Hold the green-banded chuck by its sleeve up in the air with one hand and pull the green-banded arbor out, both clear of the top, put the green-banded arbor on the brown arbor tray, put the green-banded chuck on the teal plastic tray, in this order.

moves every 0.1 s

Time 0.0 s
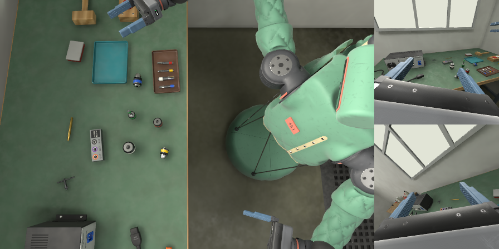C578 R448671364415507447455543578110e567705488 L538689217404507526527524593110e622794150

R502498500 L502499500
L501499500
L500499502500501500500
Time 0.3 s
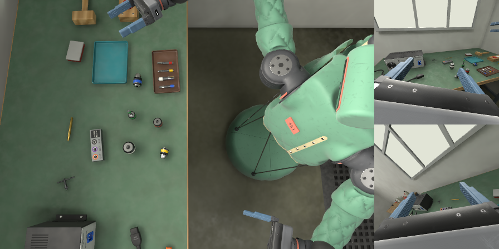C578 R448671364415507447455543578110e568705488 L538689217404507526527523593110e622794150

L497498506499503499500
L493498511499505498500e492494499
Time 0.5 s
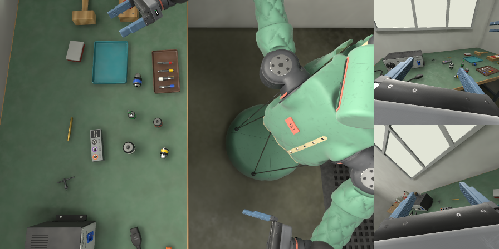C578 R448671364415507447455543578110e568705488 L537689218404508527529524593110e621794150

L490499515499507498500e492491498
L488500519498509497500e490489498
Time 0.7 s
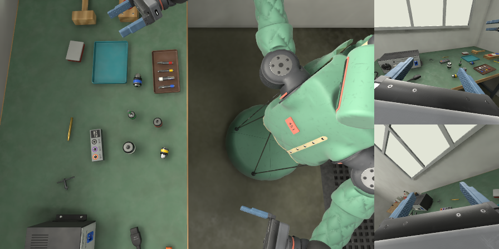C578 R448671364415507447455543578110e567705488 L535689220405510531532524592110e619792150

L486500522497510496500e486486498
L484499527497512496500e484483498
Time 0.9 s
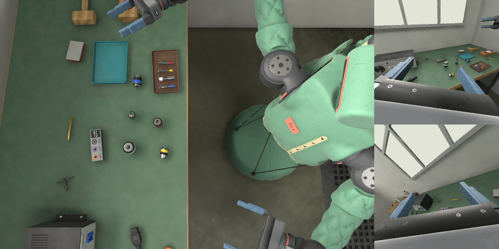C578 R448671364415507448455543578110e567705488 L531689226409513538540525588110e616788149

L482501531497513495500e483481498
L481501533497514494500e481478498
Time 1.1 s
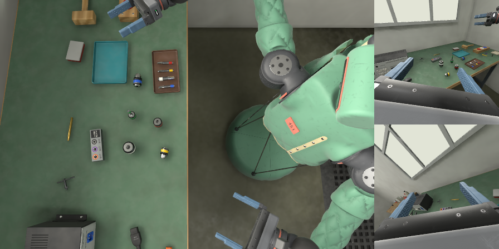C578 R448671364415507447455543578110e568705488 L527690232413517546549525583110e613784149

L480502536497515493500e480474497
L480503539498516493500e479472498
